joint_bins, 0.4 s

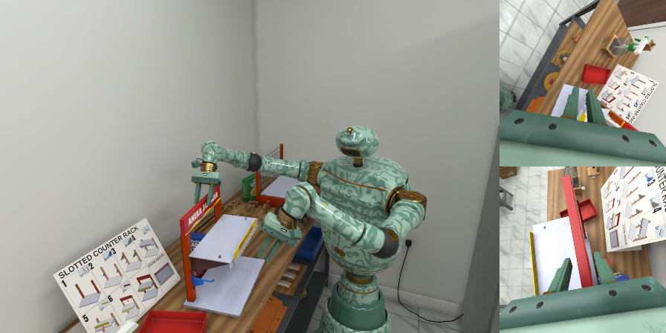R joints 110 38 -75 60 -116 101 -45, 664 -264 357, 42 32 -85, 62 -78 1, 42. L joints 95 22 -50 68 103 -114 -51, 667 150 332, 46 -25 -85, 67 -53 51, 15. Torso joints 322. Base. Camera 1175 854 900, -52 -79 -31, -83 56 -3

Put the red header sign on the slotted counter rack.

149 124 124 129 127 147 130 96 128 128 128 128 128 128 128 36 128 128 128 128
